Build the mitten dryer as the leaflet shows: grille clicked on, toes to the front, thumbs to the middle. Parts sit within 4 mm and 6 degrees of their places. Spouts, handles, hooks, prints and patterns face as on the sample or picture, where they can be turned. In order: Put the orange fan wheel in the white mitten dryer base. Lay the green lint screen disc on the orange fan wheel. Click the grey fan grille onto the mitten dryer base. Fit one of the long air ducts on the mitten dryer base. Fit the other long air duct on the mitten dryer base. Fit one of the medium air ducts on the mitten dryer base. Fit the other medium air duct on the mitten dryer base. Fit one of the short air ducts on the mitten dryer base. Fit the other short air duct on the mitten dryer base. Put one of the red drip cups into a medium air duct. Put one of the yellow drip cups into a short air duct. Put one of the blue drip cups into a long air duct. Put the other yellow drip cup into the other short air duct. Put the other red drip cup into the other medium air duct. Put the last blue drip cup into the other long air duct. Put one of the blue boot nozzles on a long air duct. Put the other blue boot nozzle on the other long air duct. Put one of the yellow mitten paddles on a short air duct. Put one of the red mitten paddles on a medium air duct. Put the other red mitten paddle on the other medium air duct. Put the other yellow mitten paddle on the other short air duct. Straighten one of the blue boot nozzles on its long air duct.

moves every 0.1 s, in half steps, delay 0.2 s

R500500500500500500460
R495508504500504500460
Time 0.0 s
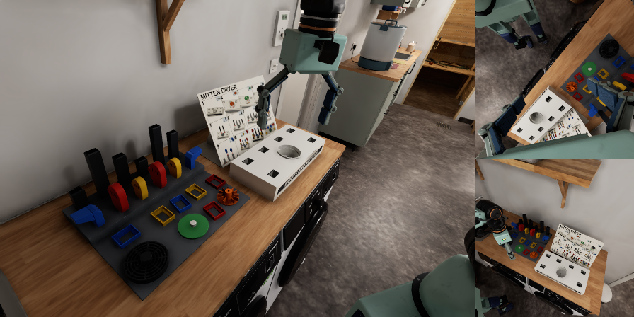C536 R536560366500600500404500471138e597485304

R488518514500508500460
R476536526500516500460
R464552539500524500460
R454566548500530500460e441518542
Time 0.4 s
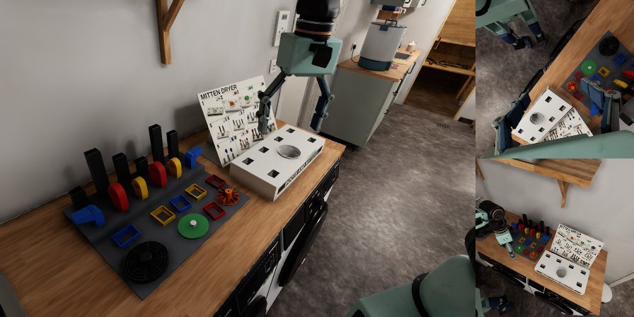C536 R533564369500600500403500477104e593486306

R449574554500536500460
R446578554502538501471
R446578554502536501500
R447582553501534503500
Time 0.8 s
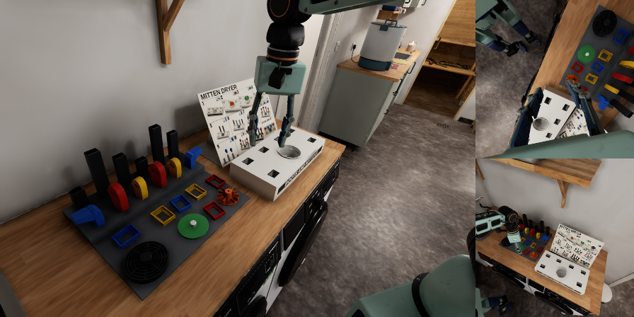C536 R523580380501600499400501502046e579491316

R450584552501532503500
R455588546502530501500
R460594542502528501500
R467600534502524501500
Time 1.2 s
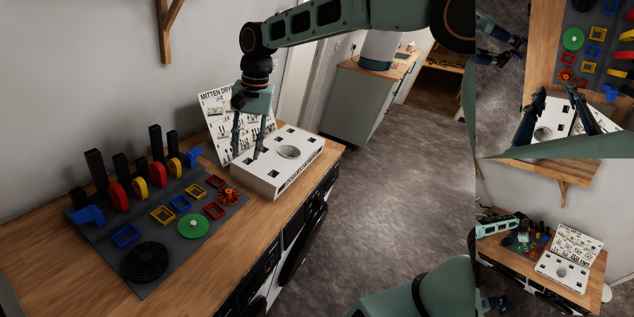C536 R512598391501600499404502527046e564501327

R472604528501518503500
R479600520501512503500
R486592513502510501500
R492576507
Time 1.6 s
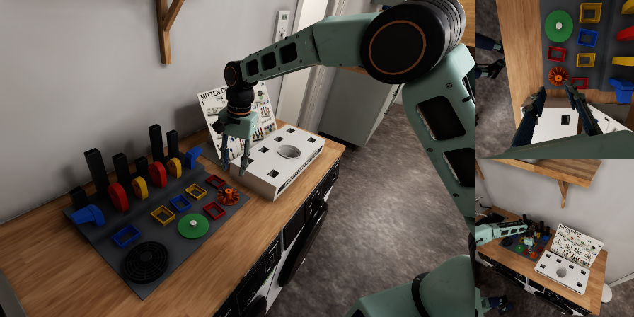C536 R506620397501600498408501540046e554513335

R496554502
R500530500501500503500
R500510500
hold
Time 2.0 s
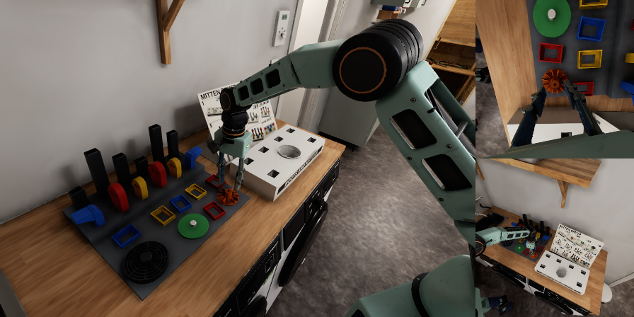C536 R505633398501600499409501542046e550519338

hold
R500502500
R500510500
R500522500501500498500
R500530500
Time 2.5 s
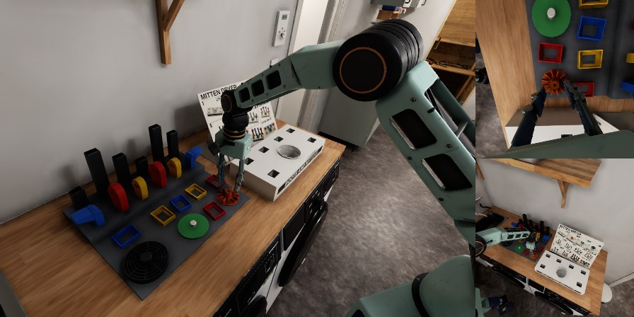C536 R505633398500600499409500542046e550519338

R500530500502500501460
R500520500502502501460
R500512500500500500460
R498506499500500500467
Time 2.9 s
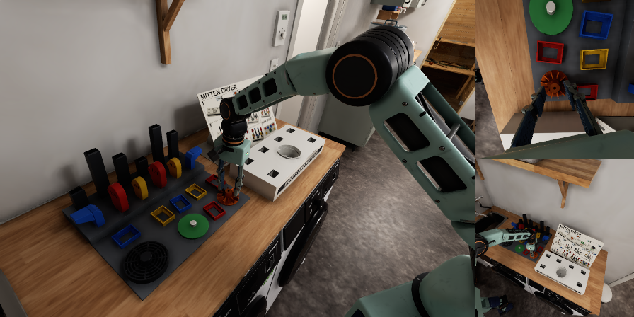C536 R505639399500600500409500542039e549522339

hold
hold
R500492500
R500478500
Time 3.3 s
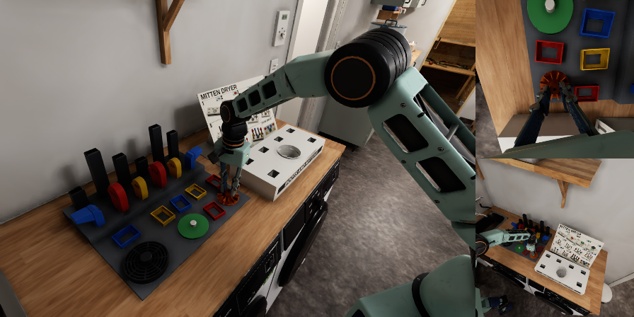C536 R505640399500600500410500543023e549522339

R500460500
R500450500
R500456500
R500468500
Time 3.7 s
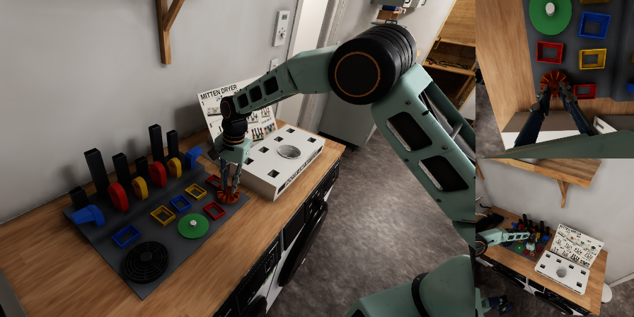C536 R505634398500600500410500543023e550518337

R500482500
hold
hold
hold
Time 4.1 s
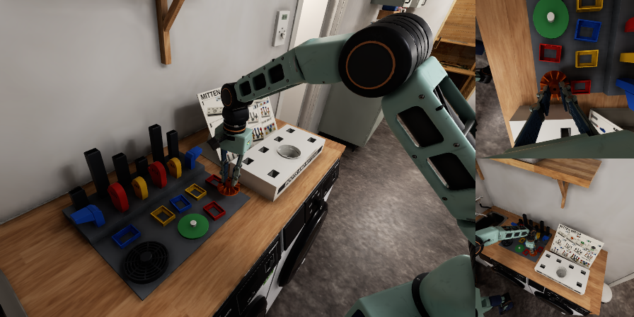C536 R505628398500600500410500543023e552517336

B503502500
B512507500
B521512500
B522513500
B513507500
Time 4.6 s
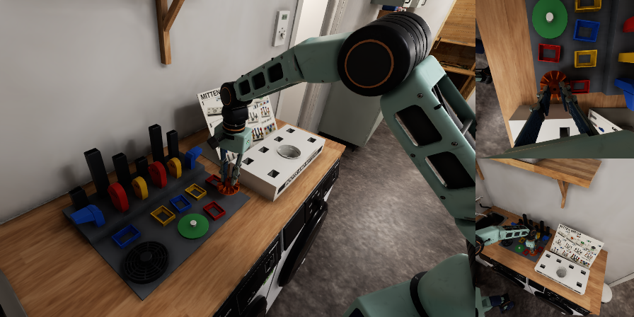C536 R501628402500600500410500543023e548516340

hold
hold
hold
hold
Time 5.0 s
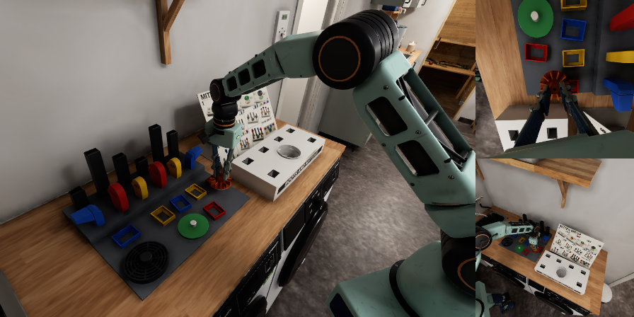C536 R499628405500600500410500543023e545517343

hold
hold
R502486501
R507470504
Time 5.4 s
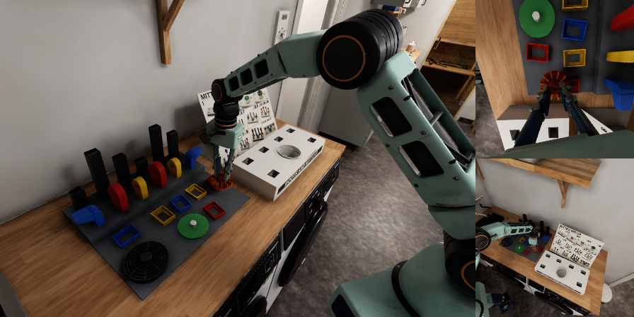C536 R499628405500600500410500543023e545517343

R522452515500502500500
R539444529500504500500
R558450544500506500500
R574462552498508499500
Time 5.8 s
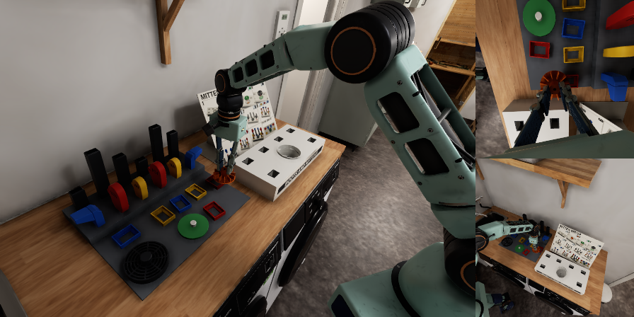C536 R505618409500600500410500545023e549512342

R582474558500508500500
R584484562500508500500
R584488562500508500500
R584490562500508500500
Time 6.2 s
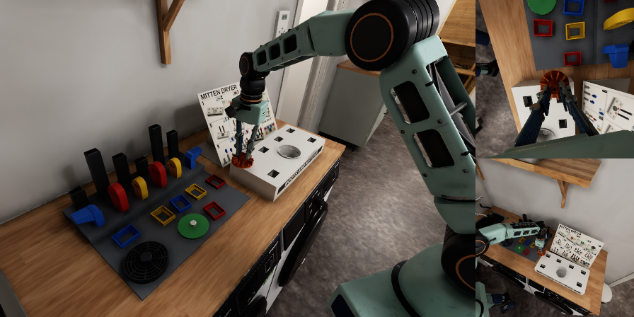C536 R520613420500600500413500549023e557510347

R585490560501508498500
R585488560501510498500
R584488562500510500500
R587490561500508500500
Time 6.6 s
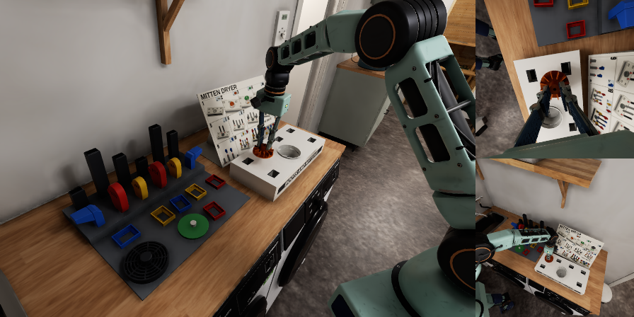C536 R539610433500600500416500555023e564511354

R586492563500508500500
R582494558503508499500
R569516549503508499500
R549536535
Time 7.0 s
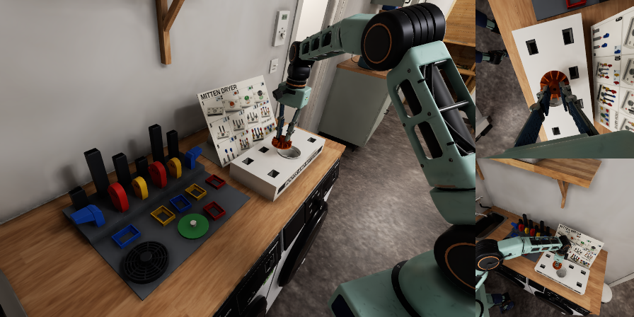C536 R558608446500600500420500560023e571514362

R525542521500502500500
R509536508
R500518500
R499506497
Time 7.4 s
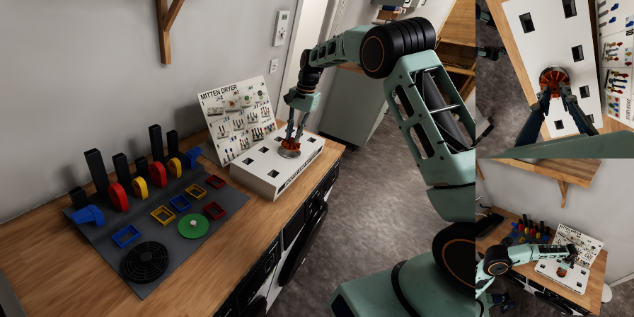C536 R564616451500600500421500562023e573519368

hold
hold
R500510500
R502522501
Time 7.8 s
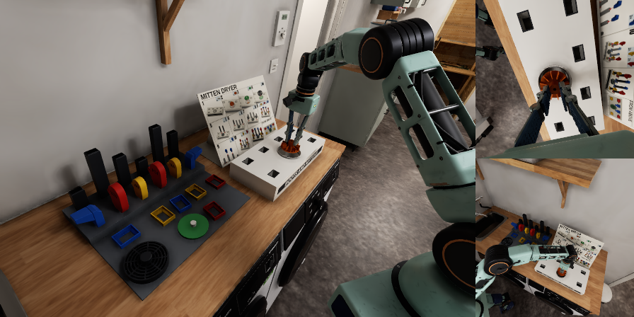C536 R564617451500600500422500562023e573519368

R502530501
R500528500
R500526500
R500524500
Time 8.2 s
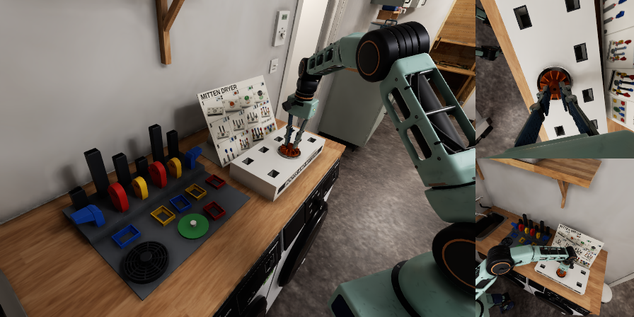C536 R565623451500600500422500562023e573521369

R500520500
R500516500
R500514500
R500516500
